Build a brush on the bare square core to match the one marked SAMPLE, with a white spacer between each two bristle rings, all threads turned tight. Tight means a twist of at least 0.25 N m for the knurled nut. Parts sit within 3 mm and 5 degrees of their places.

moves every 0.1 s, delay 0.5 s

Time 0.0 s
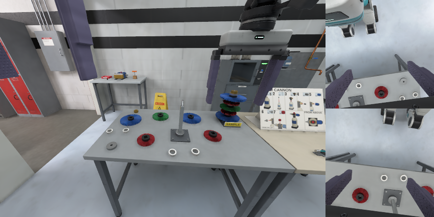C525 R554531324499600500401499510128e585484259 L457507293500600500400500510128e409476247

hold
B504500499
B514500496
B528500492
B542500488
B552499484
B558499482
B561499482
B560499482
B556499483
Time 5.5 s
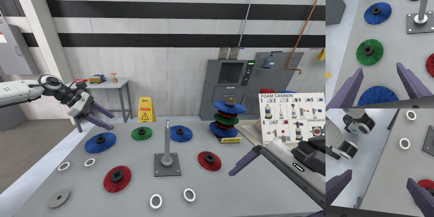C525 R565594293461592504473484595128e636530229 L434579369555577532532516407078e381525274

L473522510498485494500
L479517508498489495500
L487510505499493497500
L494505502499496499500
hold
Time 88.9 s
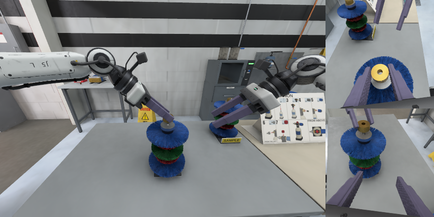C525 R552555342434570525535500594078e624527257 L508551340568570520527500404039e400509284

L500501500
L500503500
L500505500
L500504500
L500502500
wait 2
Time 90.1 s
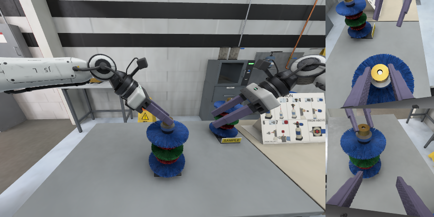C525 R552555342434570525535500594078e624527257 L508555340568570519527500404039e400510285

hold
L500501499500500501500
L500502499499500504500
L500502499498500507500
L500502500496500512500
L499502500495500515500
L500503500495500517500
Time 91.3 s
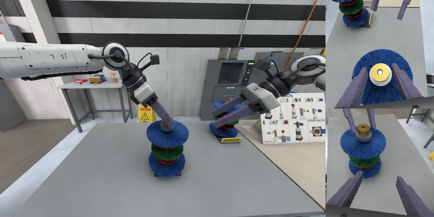C525 R552555342434570525535500594078e624527257 L508556340553584515527500404056e409504287

L498500500496500516500
L499500500496500516500
L499501500496500513500
L499501499497497510500
L499500500499478505500
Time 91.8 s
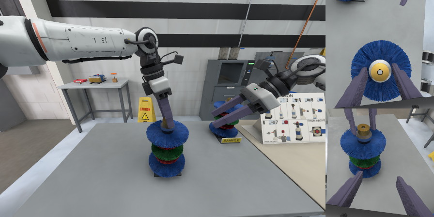C525 R552555342434571525535500594078e624527257 L507557339521598505527500404056e434497290

L500500500500457502500
L500499500500448500500
L500500500500447500500e505492492
L500500500500447500500
L501500500501447501500
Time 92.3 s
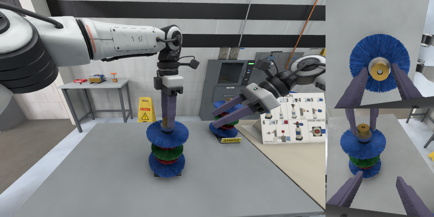C525 R552555341434571525535500594078e624527257 L507557339500600499533499406056e450499291

L500500500500447501500e502498498
L500500500500447500500e498500501
L499500500500446500500
L500500500500446500500e500500500
L501500500500447500500
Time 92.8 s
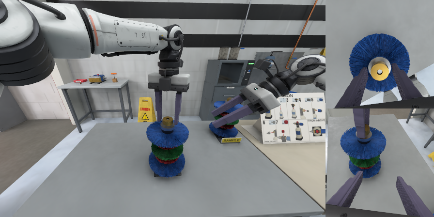C525 R552555342434570525535500594078e624527257 L506556339500600500597500474056e453495288

L500500500500447501500e500501501
L500500500500447501500
L500500500500450500500e498502502
L500500500500469500500
L499500500500489500500
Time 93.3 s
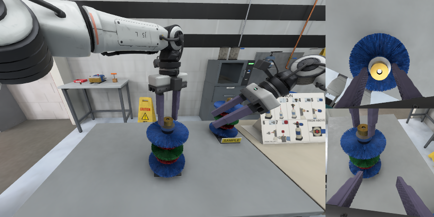C525 R552555341434570525535500594078e624527257 L507557339500600500566500575056e453495287

hold
hold
L500500500500501500460
L500500500500500500460
L500500500500500500460
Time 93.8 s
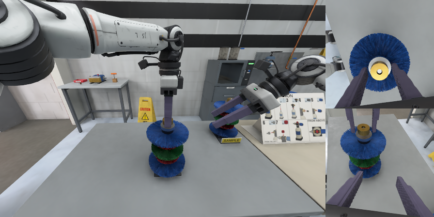C525 R552556341434570525535500594078e624527257 L507557339500600500504500600056e453495287

L500500500500500500460
L500500500500500500490
L500500500500500500490
L500500500500504500490
L500500500500522500500
L500500500500541500500
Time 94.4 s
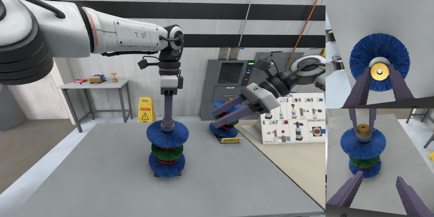C525 R552555342434570525535500594078e624527257 L506557339500600500504500600039e453495287

L500500500500550500500
L500500500500552500500
L500500500500552500500
L500500500500552500500
L500500500499552500500
L500500500499552500500
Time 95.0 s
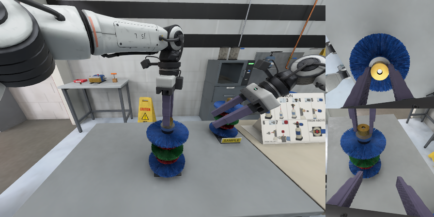C525 R552555342434570525535500594078e624527257 L507557339500600500536500593039e452496288

L500500500500552500500
L500500500500552499500
L500500500500552499500
L500500500500552500500e499504503
L500500500499552500500
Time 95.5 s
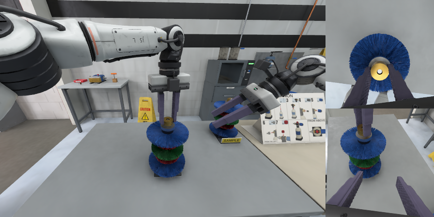C525 R552555342434570525535500594078e624527257 L507557339499600500598501522039e450500292

L500500500499552500500
L500500500499552499500
L500500500499552499500
L500500500499552500500
L500500500499552500500
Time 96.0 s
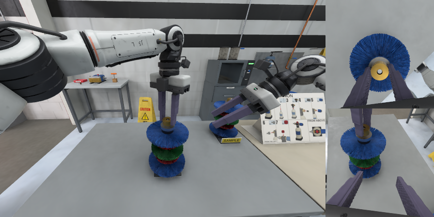C525 R552555342434570525535500594078e624527257 L506557339499600500573501431039e449504294

L500500500499552500500e501503501
L500500500499552500500
L500500500499552500500
L500500500499552500500
L500500500500552500500
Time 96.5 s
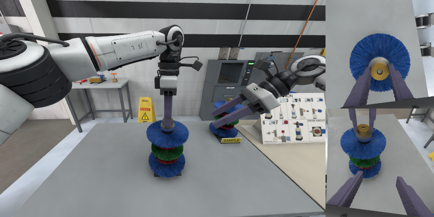C525 R552555342434570525535500594078e624527257 L506557339499600501483500401039e448507296

L500500500500552500500
L500500500500552500500
L500500500500549500500
L500500500500531500500
hold
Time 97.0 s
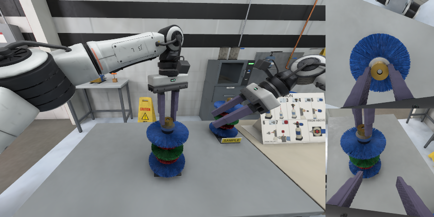C525 R552555342434570525535500594078e624527257 L506557339500600500409500459039e448510297

hold
hold
L500500500500500500511
hold
hold
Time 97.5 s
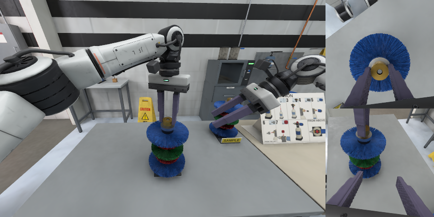C525 R552555342434570525535500594078e624527257 L507557339500600500409500542039e448512298

hold
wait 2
L500500500500488500500
L500500500500467500500e500494497
L500500500500452500500
L500499500500448500500
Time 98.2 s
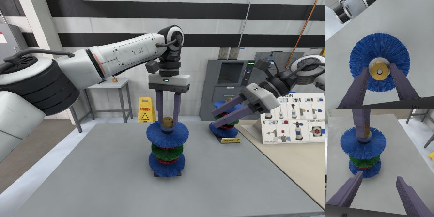C525 R552555342434570525535500594078e624527257 L507557339500600500410500543050e448512298

L500500500500448500500
L500500500500447500500
L500500500500447500500
L500500500500447500500
L500500500500447500500
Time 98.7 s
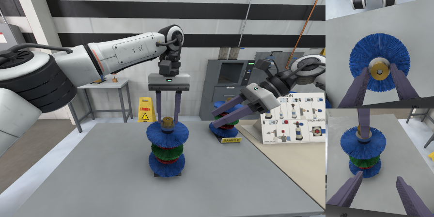C525 R552555342434570525535500594078e624527257 L506557339500600500400500492050e448510298

L500500500500448500500
L500500500500448500500e501492496
L500500500500447500500
L500500500500447500500
L500500500500447501500
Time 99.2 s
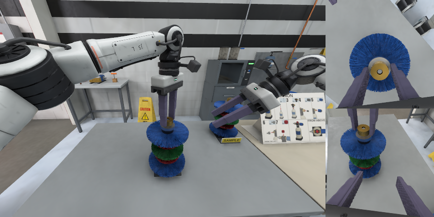C525 R552555342434570525535500594078e624527257 L506557339500600500453500412050e448508297

L500500500500447501500
L501500500501448500500
L500500500501448500500
L500499500500447500500e502491494
L500500500500447500500
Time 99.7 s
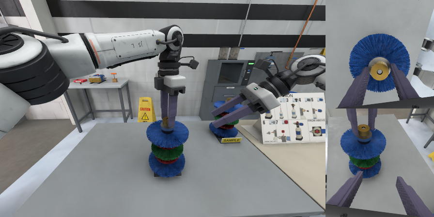C525 R552555342434570525535500594078e624527257 L506557339500600500548500412050e448505295

L500500500500448500500
L500500500500448500500
L500500500500447501500
L500500500500447501500
L500500500500447500500
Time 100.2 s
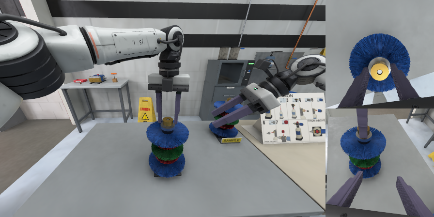C525 R552555342434570525535500594078e624527257 L507557339500600500600500493050e449502293

L500500500500447500500
L500500500500448500500e506492493
L500500500500460500500
L500499500500480500500
hold
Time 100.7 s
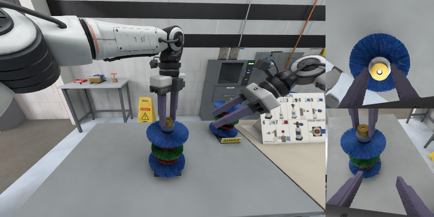C525 R552555342434570525535500594078e624527257 L507557339500600500552500586050e451498290

hold
hold
L500500500500501500460
L500500500500500500460
L500500500500500500460
